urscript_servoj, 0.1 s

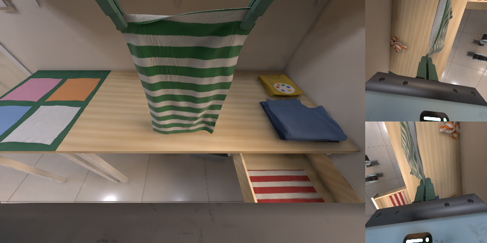R joints 144 36 -73 100 101 -97 -24, 492 -127 1242, 40 21 -89, 91 1 41, 2. L joints 143 34 -71 98 101 -99 -24, 495 122 1242, 38 -21 -90, -92 1 -39, 2. Torso joints 405. Base. Head 0 52. Camera 191 0 1303, 62 0 -78, 0 -100 0
servoj([2.5213, 0.6206, -1.2726, 1.7407, 1.7686, -1.6990, -0.4149]) # right
rq_move(250) # right
servoj([2.4957, 0.5947, -1.2424, 1.7138, 1.7565, -1.7265, -0.4112]) # left
rq_move(249) # left
set_torso([0.405])
set_base([0.000, 0.000, 0.0000])
set_head([-0.0004, 0.8993])

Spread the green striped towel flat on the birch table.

servoj([2.5247, 0.6420, -1.2454, 1.7957, 1.8466, -1.7386, -0.3522]) # right
rq_move(249) # right
servoj([2.4993, 0.6104, -1.2184, 1.7673, 1.8288, -1.7685, -0.3523]) # left
rq_move(254) # left
